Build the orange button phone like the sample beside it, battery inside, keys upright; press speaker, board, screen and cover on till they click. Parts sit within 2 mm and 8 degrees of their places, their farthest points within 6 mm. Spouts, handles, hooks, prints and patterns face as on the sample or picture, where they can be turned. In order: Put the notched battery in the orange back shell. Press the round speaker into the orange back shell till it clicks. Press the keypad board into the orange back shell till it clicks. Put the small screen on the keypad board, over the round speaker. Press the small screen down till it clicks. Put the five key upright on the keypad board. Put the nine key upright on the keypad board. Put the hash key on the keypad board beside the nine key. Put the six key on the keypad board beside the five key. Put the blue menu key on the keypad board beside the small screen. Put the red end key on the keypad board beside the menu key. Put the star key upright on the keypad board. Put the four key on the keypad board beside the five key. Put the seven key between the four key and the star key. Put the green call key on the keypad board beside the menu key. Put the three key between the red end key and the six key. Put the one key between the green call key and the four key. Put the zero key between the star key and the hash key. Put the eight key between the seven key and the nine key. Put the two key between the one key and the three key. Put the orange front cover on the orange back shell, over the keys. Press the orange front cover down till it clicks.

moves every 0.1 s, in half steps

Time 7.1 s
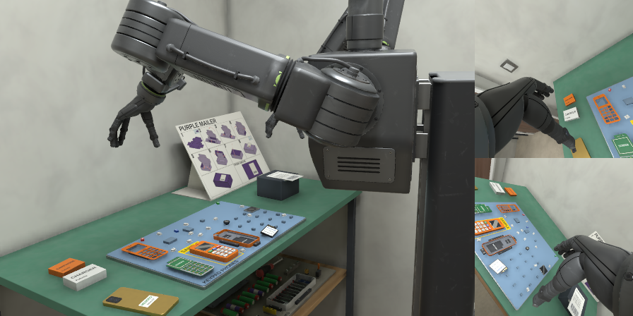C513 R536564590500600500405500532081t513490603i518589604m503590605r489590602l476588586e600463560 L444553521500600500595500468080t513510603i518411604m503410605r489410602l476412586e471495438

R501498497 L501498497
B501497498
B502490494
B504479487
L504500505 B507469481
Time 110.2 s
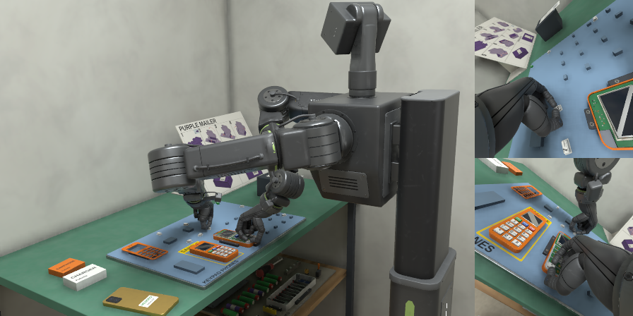C513 R508631552491599489419499558003t515528590i516550592m505537558r492534552l482534547e531545604 L477633585500600500479500402000t514470591i516454592m506463562r492466555l482467550e468562494

Rm500500502r500500502l500500501 Li500502498
Ri499501500m500499503l500499502 Li500501499m500500498
Rr500500502l500499502 Lm500500498r500499498l500499499
Rm500500502l500499502
hold
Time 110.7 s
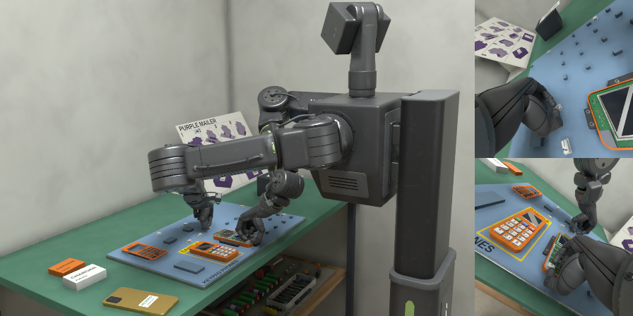C513 R508631552491599489419499558004t515527590i515551592m505537562r492534555l482533549e531545604 L477633585500600500479500402000t515470590i515453592m506463559r492465552l482466547e468562494

Rt499500500
Rm500500501
Rr500499501
hold
R503494501 L504494500
R503486501 L504486500
R509478515499496498500t500501499i500498499 L507476497500506500500
R522474543497490493500t501502499m500500498r500500498l501500499e530486568 L511470490500518500500
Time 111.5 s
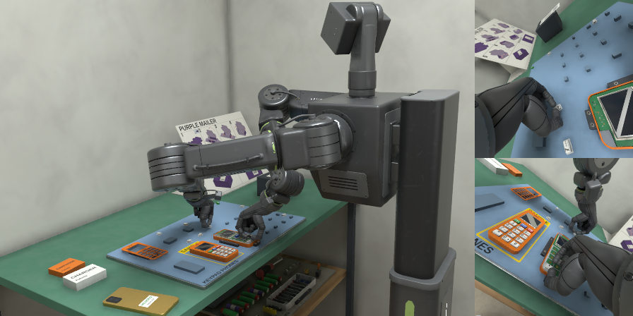C513 R508629553492599489418500558003t514528590i515551591m505536562r492533556l482533550e531543605 L477631585500600500477500403000t515470590i515453592m506463559r492465552l482466547e468562493

R534476581493480486500t500501500m499500500r500500499l501500500e557468617 L519470480500536500500
R538478619491470476500t500501500m500500499r500501498l500500499e594464653 L529472473500556500500
R534480643491462471500t500501500i500499500m500500498l500501499e626454669 L538476464500570500500
R522480655492456468500t500500501i500501501m500500501r500500501l500500501e647456658 L542482458500580500500
R506482659494454472500i500501501e652476636 L545488455500586500500
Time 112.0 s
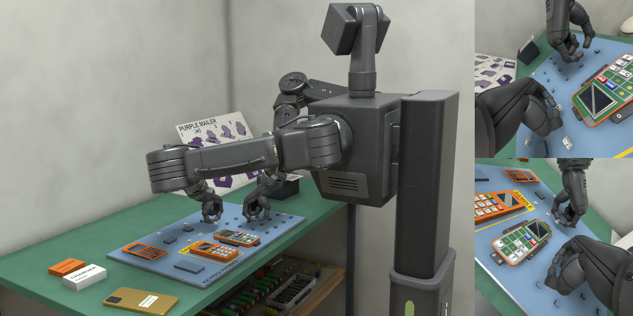C513 R515625578513598484409518537002t515529590i515550591m505536561r492534555l482533549e550536632 L483626578499600500440499420000t515470590i515453592m506463559r492465552l482466547e468562490

R487484656498454477500e642504610 L546492452499590498500
R469488654501454484500e621524584 L546494452499590498500
R453494650505454491500e591532557 L546496452499590498500
R440498645506454499500e564534538 L543500451499590498500
R428502642508454507500e534530521 L543502451499590498500e499500531
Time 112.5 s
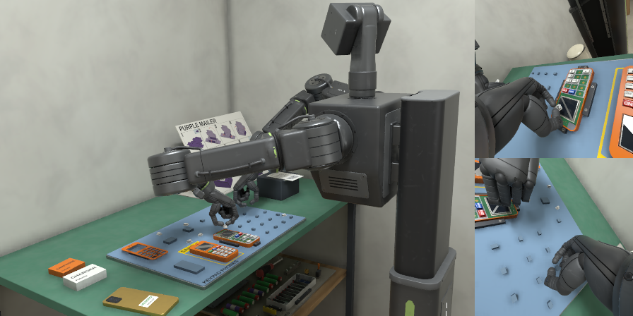C513 R508624609526596491404526507002t514529591i515551592m505536562r492534555l482533550e573539649 L491625568500600501404500471000t515470590i515453592m506463559r492465552l482466547e468564492

R417506638508454516500e514532511 L545504450499590498500e497478541
R409510636507456525500e501540506 L545506450498590501500e495454551
R406514628506458531500e495556503 L544508453498588501500e497442559
R409514620503460534500e488574499 L540508454498582501500e500440562
R420520602502466532500 L532510461497570499500e503448554
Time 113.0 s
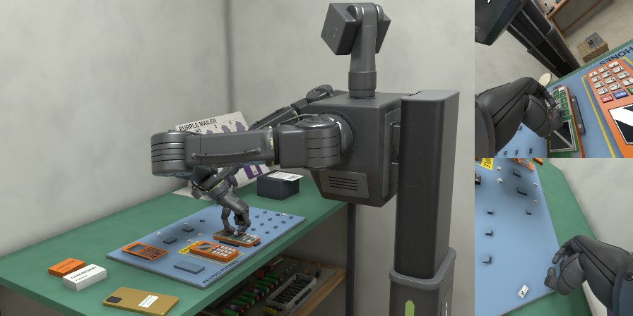C513 R489626636511599499403510479002t514529591i515551592m505536562r492534555l482533550e575548651 L500627559500600501405499530000t515470590i515453592m506463559r492465552l482466547e468556501

R435530579501472526500 L525508468497554499500e504458547
R458534551502482519500 L517508479498536501500e505470539
R478528524 L511508486498520501500e506480531
R492516506 Le503484516
R499508498501498502500 L502504495
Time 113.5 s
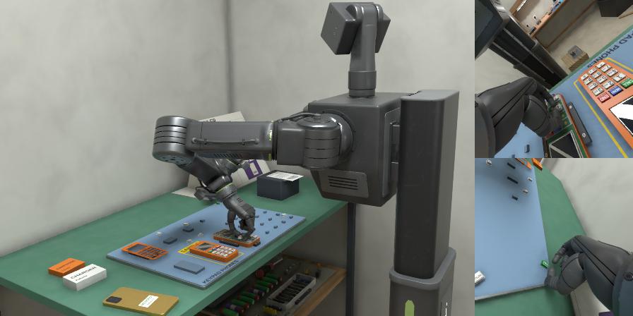C513 R482631645500600500405500469002t514529591i515551592m505536562r492534555l482533550e572560649 L503629556500600500413500549000t515470590i515453592m506463559r492465552l482466547e469550508

hold
hold
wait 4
R500496496
R499496494 L501500497
hold
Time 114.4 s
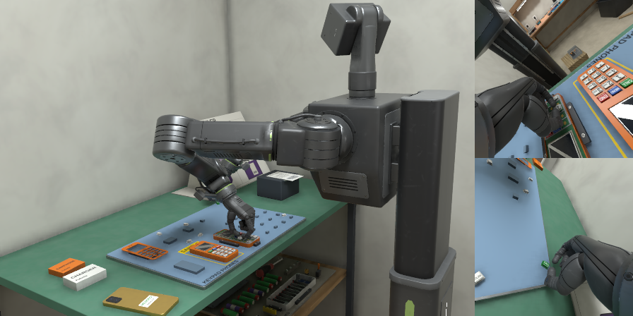C513 R481631645500600500405500469002t514529591i515551592m505536562r492534555l482533550e572560649 L502629556500600500413500549000t515470590i515453592m506463559r492465552l482466547e469549508

hold
hold
hold
L504502498498508501500
L504506500499512503500
L504508500499512503500
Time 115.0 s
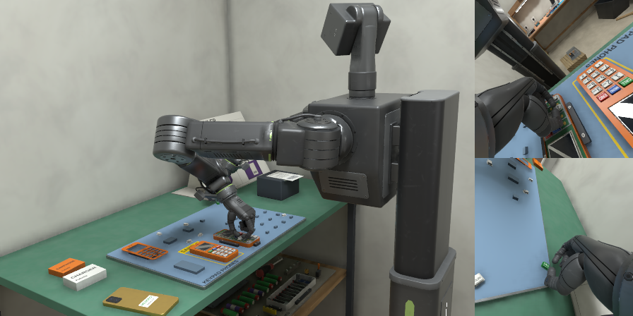C513 R481631645500600500405500469002t514529591i515551592m505536562r492534555l482533550e572560649 L503629556500600499415500552000t515470590i515453592m506463559r492465552l482466547e469549509

L504508498t500498499i500501500
L502506499t500499500
Lt500501500i500499500
Lt500502500
Lt500503500i500497500
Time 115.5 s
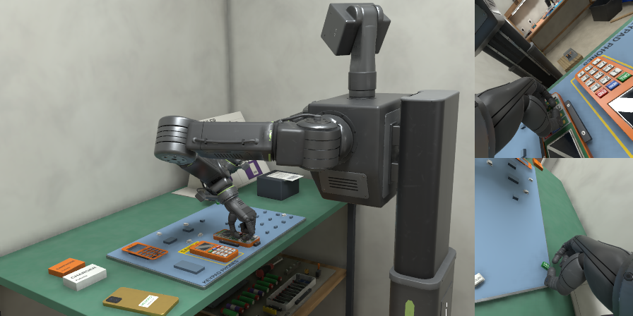C513 R481631645500600500405500469002t514529591i515551592m505536562r492534555l482533550e572560649 L503631556499600499416499555000t515471590i515452592m506463559r492465552l482466547e469550510

Li499496500m500500501r500500501l500500501
Lm500500502r500500502
Lm500500503l500500501
Li500499500l500500501
Lr500500501
Lr500501501l501501501
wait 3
Li500499500
L501496497
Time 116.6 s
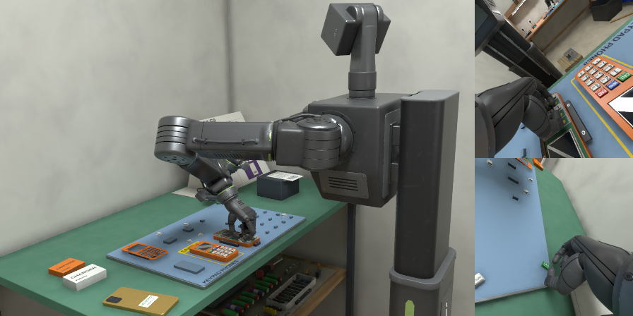C513 R481631645500600500405500469002t514529591i515551592m505536562r492534555l482533550e572560649 L503631556499600499416500555004t515473590i515448592m506463562r492466555l482467549e469550510

L501488497
L499480498504496500500t500501500
L494478501518486500500r500500501
L484480503534472502500e489484425
L473480504554454506500e489486383
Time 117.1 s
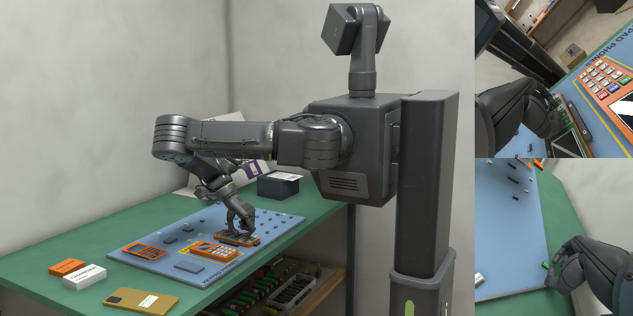C513 R481632645500600500405500469002t514529591i515551592m505536562r492534555l482533550e572560649 L502628557498600507413495549006t514474590i515447592m506463562r492466555l483467550e468548505

L466480507564442510500e495490363
L461480512569434516500m499500501e504494359
L458482515564430523500l500500501e511492378
L460484519556426525500e515498409
L464486521544426523500e512506437
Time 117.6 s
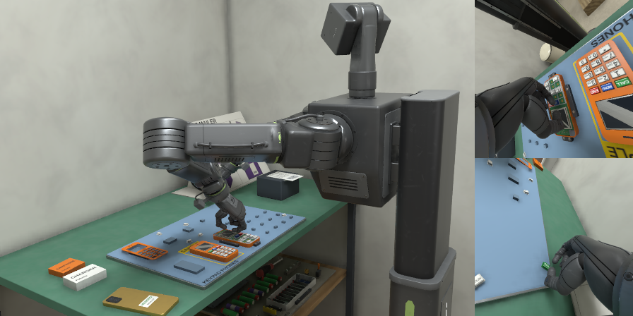C513 R481631644500600500405500469002t514529591i515551592m505536562r492534555l482533550e572560649 L493624560475587542404472499006t514474590i515447592m505464562r492466556l482467550e468546480

L465490525531426519500e507520463
L464494528518426509500e501526488
L459496530506424499500
L457500531497424488500
L453504531488424475500
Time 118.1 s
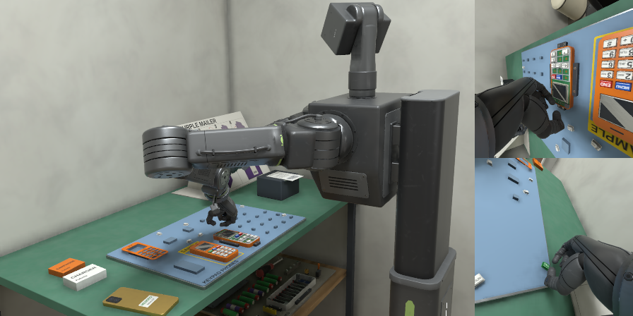C513 R481631645500600500405500469002t514529591i515551592m505536562r492534555l482533550e572560649 L484623566450581531420470449006t514474590i515447592m505464563r492466556l482467550e469550477

L451508532486424460500
L448510531486424447500
L449514528488426437500
L450522526494432432500
L457526520501440436500
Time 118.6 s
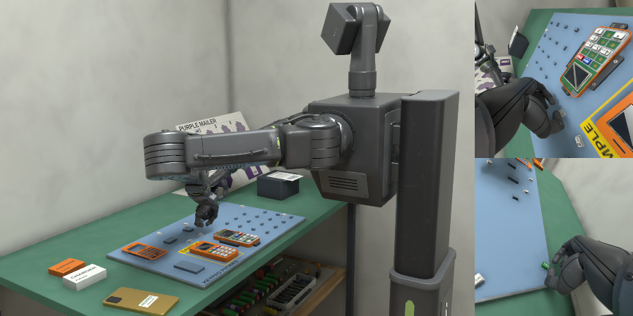C513 R481631645500600500405500469002t514529591i515551592m505536562r492534555l482533550e572560649 L474626571474597501448487416006t514474590i515447592m505464563r492466556l482467550e468554483

L465526514505452449500
L476522509505466464500
L488516503
L496510500
L500504500
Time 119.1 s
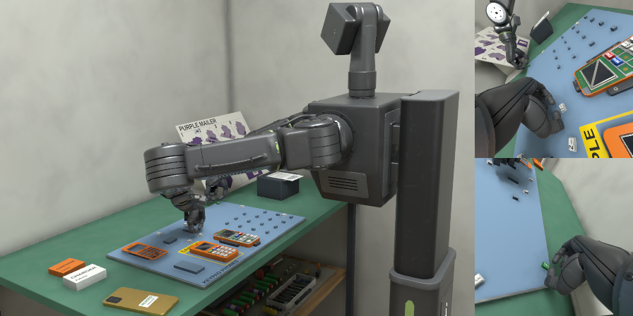C513 R481631645500600500405500469002t514529591i515551592m505536562r492534555l482533550e572560649 L470631573500600499467499406006t514474590i515447592m505464563r492466556l482467550e468560483

hold
hold
hold
L509504496
L515508495
L515510495
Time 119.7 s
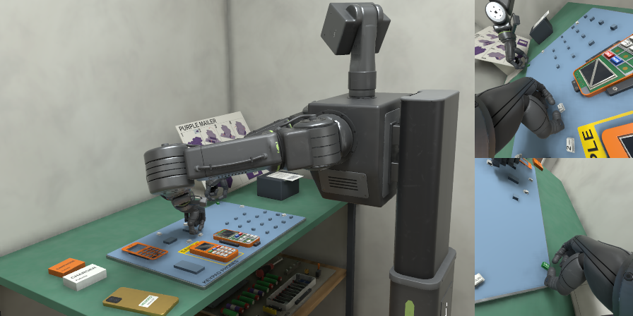C513 R481631645500600500405500469002t514529591i515551592m505536562r492534555l482533550e572560649 L471632573499600500467500406006t514474590i515447592m505464563r492466556l482467550e468560483

L509508496
L505506497
hold
hold
L502498499t500498500i500503500
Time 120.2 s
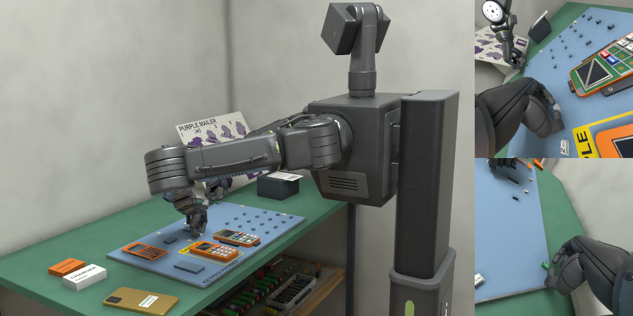C513 R481631645500600500405500469002t514529591i515551592m505536562r492534555l482533550e572560649 L472633573499600500467499406006t514474590i515447592m505464563r492466556l482467550e468561483

Lt500495500i500505500
hold
Li501505500
Lt500500499i500503499m500500499l500500499
Li501502498m500500498r499500498l500500498
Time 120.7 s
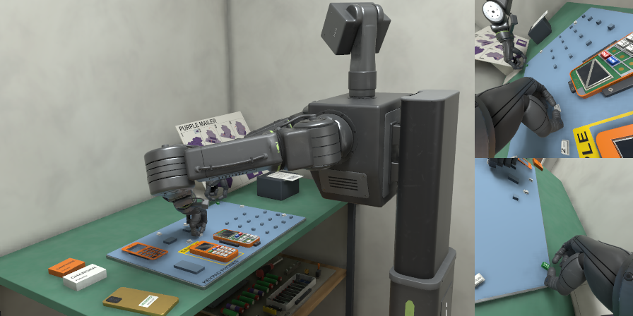C513 R481631645500600500405500469002t514529591i515551592m505536562r492534555l482533550e572560649 L472633573499600500467500406002t514472591i515451592m505464562r492466556l482467550e468561483

Lt501499498i500502498m500500497
Lt501497499r500500497l500500498
Li500502499m500500498
hold
hold
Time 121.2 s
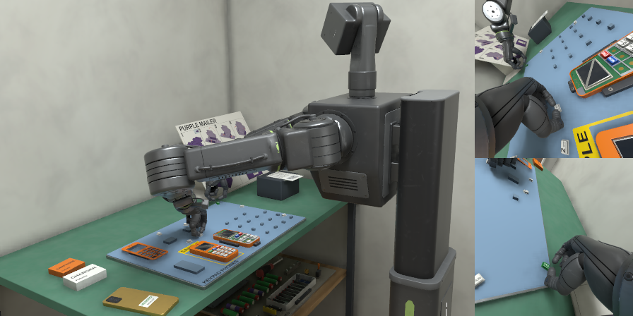C513 R481631645500600500405500469002t514529591i515551592m505536562r492534555l482533550e572560649 L472633573499600500467499406002t515472591i515451592m505464559r492466552l482467548e468561483

L502490499e498492505
L505480497e498486501
L526466485502504499500e500478482
L551458472500508500500
L583462452500516500500
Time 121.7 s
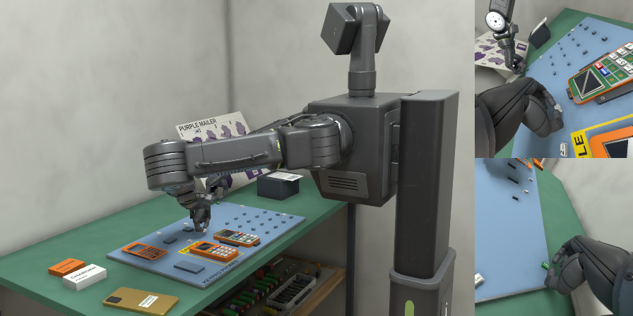C513 R481631645500600500405500469002t514529591i515551592m505536562r492534555l482533550e572560649 L476628570499600500465500406002t515472591i515451592m505464559r492466552l482467548e468558481

L610474437499520498500
L627490427499524498500e512492450
L631502425499524498500e513500456
L613510436499522498500e510504464
L590514451499516498500e507508481
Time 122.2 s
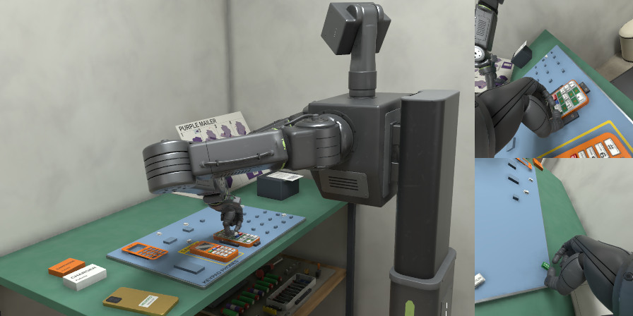C513 R481631645500600500405500469002t514529591i515551592m505536562r492534555l482533550e572560649 L499627557499600500451500413002t515472591i515451592m505464559r492466552l482467548e470556471

L556514469499510498500
L530512484
hold
L505504497500502500500
hold
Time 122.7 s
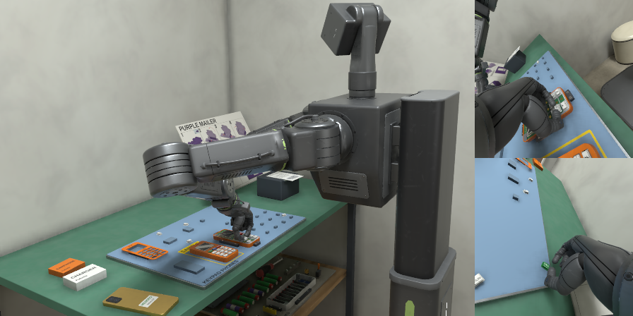C513 R481631645500600500405500469002t514529591i515551592m505536562r492534555l482533550e572560649 L504629554500600500448500415002t515472591i515451592m505464559r492466552l482467548e471557469

hold
hold
R505502491 L503502501500498500500
R507506486 L501506502498496501500
R507508486 L501508502
R506508490 L500508500
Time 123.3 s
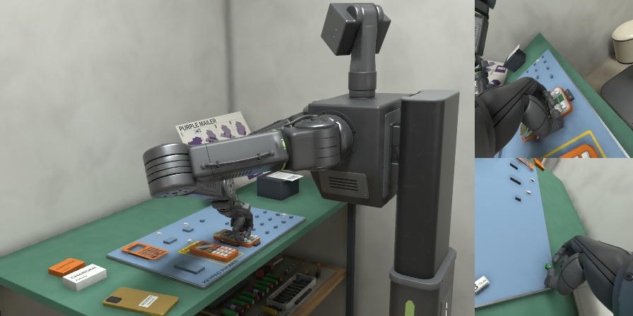C513 R482632643500600500405500469002t514529591i515551592m505536562r492534555l482533550e572560649 L504630554500600499449499414002t515472591i515451592m505464559r492466552l482467548e471557470

L502506499500498500500
hold
R502500499
Rt500503500i500497500 Li500502500l500499499
Rt500505500i500495500 Lt500499500i500501500l500500499
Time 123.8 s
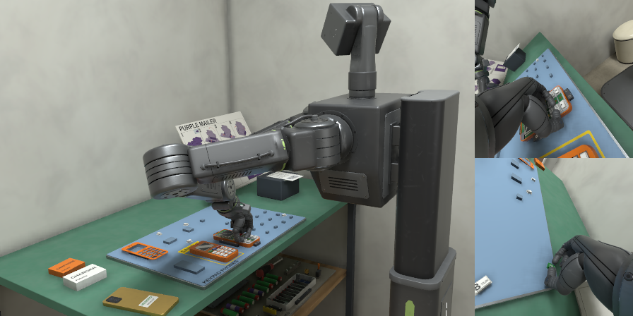C513 R482633643500600500405500469000t515530591i515549592m505536562r492534555l482533550e572561649 L504631554500600499450499413002t515472591i515451592m505464559r492466552l482467547e471558470

Ri500495500 Lt500501500i500499500l500500501
Rt500504500i501495500 Lt500502500l500501501
Rt501501498i501497498 Lt500503500i500497500
Rm500500498r500500498l500501498 Lt500501500m500500501r500500501l500500501
Rl500500498 Lm500500502r500500502
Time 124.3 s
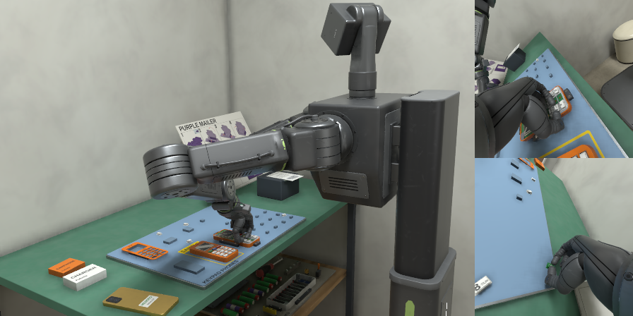C513 R482633643500600500405500469000t515530591i516547592m505536561r492534555l482533549e572561649 L504631554500600499450499413005t515474591i515448592m505464559r492466553l482467548e471558470

Rm500500497r500500498l500500498 Lm500500503l501500501
Rt500503499i500499499r500501498l500500498 Lr500500502l501500501
Lm500500502
Ll500500501
hold
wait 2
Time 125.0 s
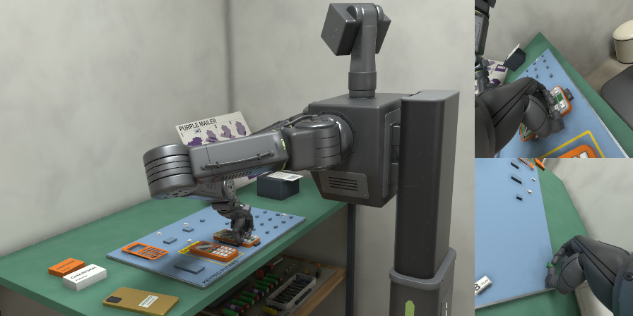C513 R482633643500600500405500469000t515531591i516548592m505536559r492535552l482533547e572561649 L504631554500600499450499413005t515474591i515448592m505464562r492466555l482467550e471558470

R502490499 L502490499
R502480495 L498482501500498500500
R506466475500506500500 L483476506500486500500
R512458450500516500500 L459476512500470500500
R520462415500528500500 L428478521500448500500
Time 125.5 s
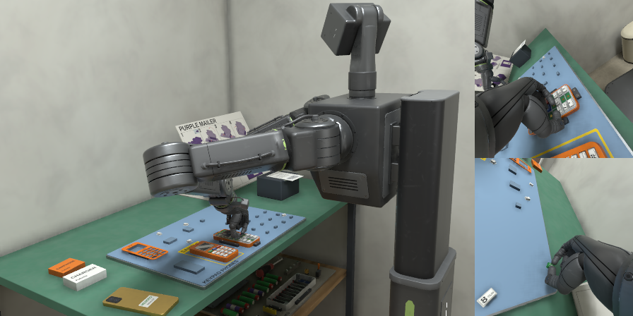C513 R483628639500600500403500474000t515531591i516548592m505536559r492535552l482533547e573556650 L500627555500600499458499409005t515474591i515448592m505464562r492466555l482467550e471557469

R525472384500538500500e492436497 L399482530500430500500
R531482359498544501500e483470492 L377484536501416502500
R532486348498550501500 L366488539501406502500
R531486344499554503500 L360490541501402502500
R530488342500556504500 L359496542501400502500
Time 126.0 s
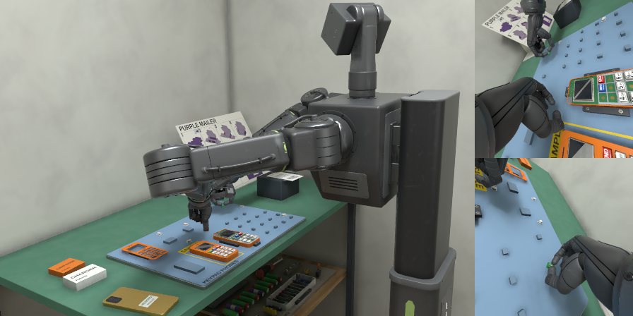C513 R489625610502600501400502505000t515531591i516548592m505536559r492535552l482533547e570551649 L475625563501600498517498401005t515474591i515448592m505464562r492466555l482467550e471558469

R530492342498556505500e419530450 L357502543502398504500
R529496341497556504500e398522429 L359506542504400503500
R531502340499554503500e380500404 L367510541502404504500
R532506342500554500500e366476375 L378512537502414504500
R532510352500550500500e373460356 L404522530502430504500
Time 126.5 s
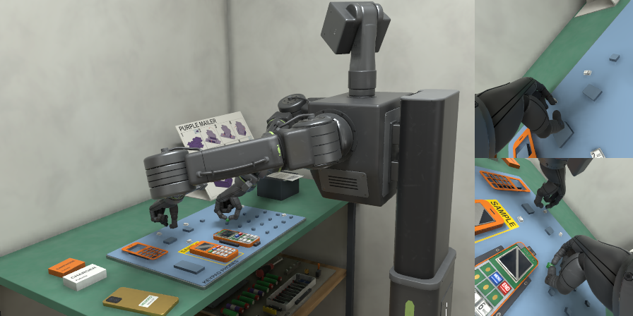C513 R494625578500600499409501542000t515531591i516548592m505536559r492535552l482533547e549553634 L448627572501600499573499432005t515474591i515448592m505464562r492466555l482467550e469562481

R530512367501546502500e390446346 L431530522502448504500
R525512393501538502500e417450356 L459528512501468502500
R520514420501528502500e445462387 L481520507499482503500
R514510454500518500500e470480426 L495510503
R508508479
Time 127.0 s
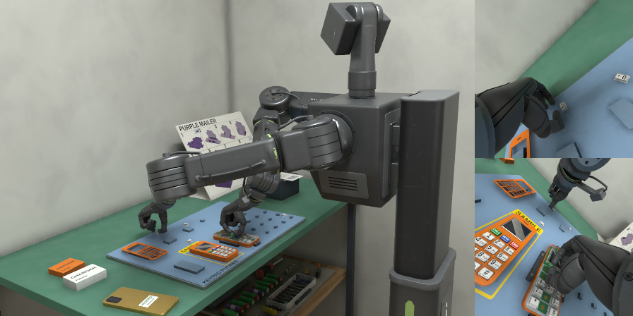C513 R497628559500600500421500561000t515531591i516548592m505536559r492535552l482533547e532545608 L440631574501600500585499447005t515474591i515448592m505464562r492466555l482467550e469566489

hold
hold
R502500499 L503498501
R502500499
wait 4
R504500503 L504498503
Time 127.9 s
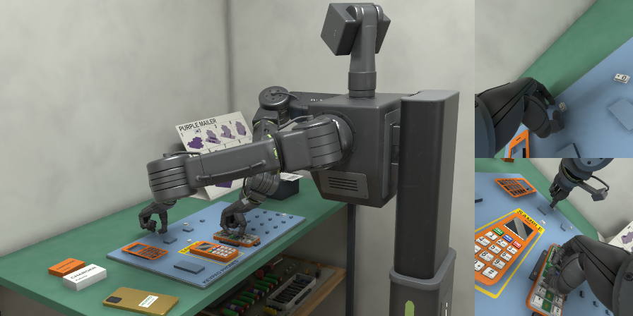C513 R497629559500600500421500561000t515531591i516548592m505536559r492535552l482533547e532545606 L440631574500600500585500447005t515474591i515448592m505464562r492466555l482467550e469566489

R504500505
hold
hold
hold
hold
R504502498500494500500 L507502506
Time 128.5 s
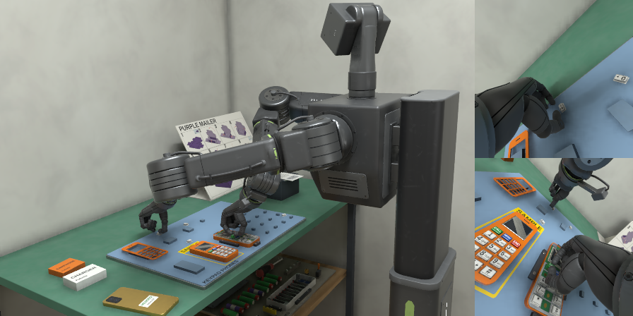C513 R497629559500600500421500561000t515531591i516548592m505536559r492535552l482533547e532545607 L440631574500600500585500447005t515474591i515448592m505464562r492466555l482467550e469566489

R504506498500488500500e503512512 L510506513501502502500
R504508500500488500500 L510508513
R503508501e504526514 L508508507
R503506501 L505504502500500500500e499498507
hold
